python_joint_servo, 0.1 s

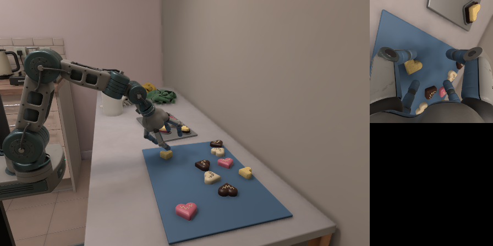R joints 67 -66 13 105 -16 30 31, 618 -86 93, 51 22 -83, 83 -40 40, 90, tips 0 -55 158, 55 0 158, 0 55 157, -55 0 158. Torso joints 578. Base. Camera 394 -1010 517, 29 89 -35, 95 -30 1
arm.servo_j([1.175, -1.146, 0.231, 1.835, -0.273, 0.520, 0.536])
arm.gripper.move(0.090)
arm.move_thumb(0.000, -0.055, 0.158)
arm.move_index(0.055, 0.000, 0.158)
arm.move_middle(0.000, 0.055, 0.157)
arm.move_ring(-0.055, 0.000, 0.158)
torso.move(0.578)
base.move(0.000, 0.000, 0.000)

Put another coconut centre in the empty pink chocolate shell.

arm.servo_j([1.173, -1.029, 0.334, 1.698, -0.538, 0.654, 0.333])
arm.gripper.move(0.091)
arm.move_index(0.054, 0.000, 0.158)
arm.move_ring(-0.054, 0.000, 0.158)
